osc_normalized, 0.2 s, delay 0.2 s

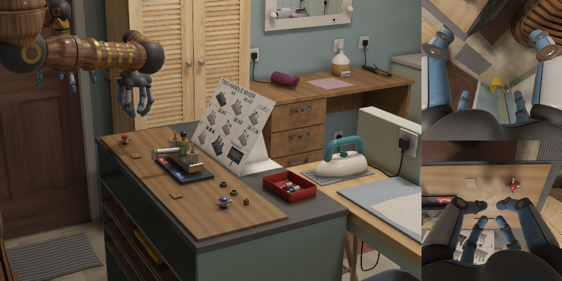R 576 334 172, -1 -1 -100, 71 71 -1, 36, tips 0 -28 179, 28 0 179, 0 28 179, -27 0 179. L 342 487 283, 0 0 -100, 0 -100 0, 195, tips 0 110 179, 110 0 179, 0 -110 179, -110 0 179. Base. Camera -132 -1830 884, 40 85 -35, 90 -43 -1

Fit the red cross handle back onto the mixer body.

[-0.063, 0.163, -0.142, 0.000, 0.000, 0.000, 0.63, 0.000, 0.000, 0.000, 0.000, 0.000, 0.000, 0.000, 0.000, 0.000, 0.000, 0.000, 0.000, 0.000, 0.000, 0.000, 0.000, 0.000, 0.000, -1.00, 0.000, 0.000, 0.000, 0.000, 0.000, 0.000, 0.000, 0.000, 0.000, 0.000, 0.000, 0.000, 0.000, 0.000, 0.000]
